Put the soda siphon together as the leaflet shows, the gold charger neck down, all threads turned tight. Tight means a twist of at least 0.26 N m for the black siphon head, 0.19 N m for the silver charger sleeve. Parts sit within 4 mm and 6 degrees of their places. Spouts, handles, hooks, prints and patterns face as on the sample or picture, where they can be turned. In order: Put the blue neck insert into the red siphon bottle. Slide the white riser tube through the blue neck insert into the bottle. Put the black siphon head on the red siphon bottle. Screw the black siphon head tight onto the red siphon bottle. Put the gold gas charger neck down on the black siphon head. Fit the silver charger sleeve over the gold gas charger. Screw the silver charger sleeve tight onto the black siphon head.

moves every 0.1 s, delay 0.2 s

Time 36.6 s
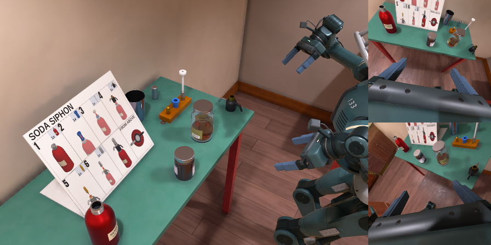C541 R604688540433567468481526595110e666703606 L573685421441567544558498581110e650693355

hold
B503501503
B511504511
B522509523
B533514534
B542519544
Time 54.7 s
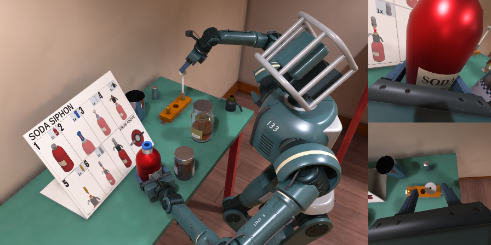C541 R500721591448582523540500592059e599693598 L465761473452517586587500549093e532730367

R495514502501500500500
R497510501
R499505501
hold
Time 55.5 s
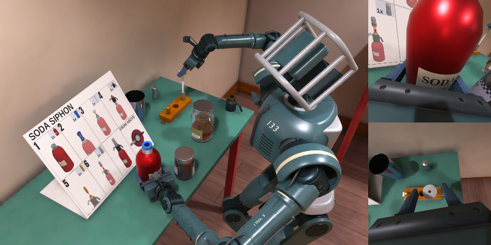C541 R498727591448582524540499592056e598692598 L465761473452517586587500549093e532730367

hold
hold
hold
hold
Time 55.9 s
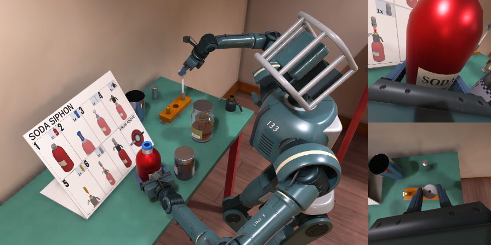C541 R498727591448582524540499592032e598692598 L465761473452517586587500549093e532730367

hold
R500497500
R500492500
R499484500
R499477500
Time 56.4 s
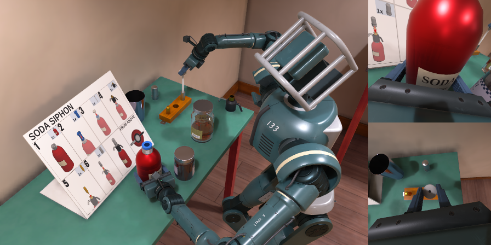C541 R498726591448582524540499592032e598692598 L465761473452517586587500549093e532730367

R500471500
R500467500
R500466499
R500466498500499500500
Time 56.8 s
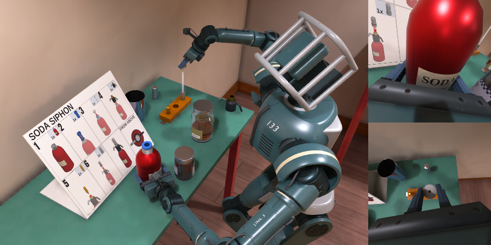C541 R498714591448582524540499592032e595692599 L465761473452517586587500549093e532730367

R499465492500496500500
R497464485500493500500
R495464474500490500500
R493466466500487500500
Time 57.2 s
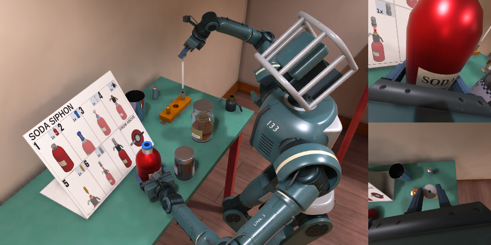C541 R497699588446582521535499594032e587692599 L465761473452517586587500549093e532730367

R491469458500486500500
R489472453500487500500
R488475451500488500500e455489490
R488477450500489500500
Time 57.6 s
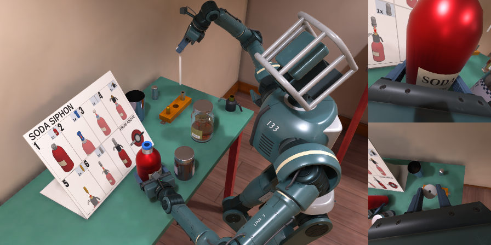C541 R494686571444582510517499599032e570691598 L465761473452517586587500549093e532730367

R488480449500490500500
R487482449500490500500e461483482
R486483449500491500500e466478480
R487484449500492500500e473474480
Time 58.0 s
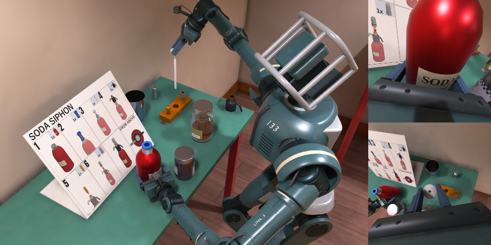C541 R488677550443582502501499600032e552684592 L465761473452517586587500549093e532730367

R487486448499492500500e476472478
R486486448499492500500e477473476
R486488448500492500500e474478472
R486489447500492501500e473482469
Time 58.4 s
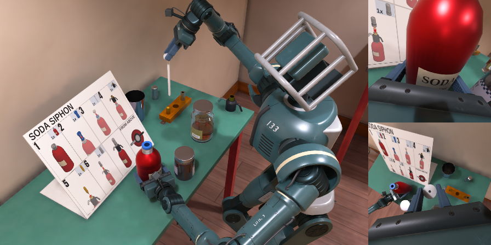C541 R483670528444582495490499599032e541673582 L465761473452517586587500549093e532730367

R486491447500492501500e474484467
R485492447500493500500e476485465
R485494447500493500500
R485495447499493501500
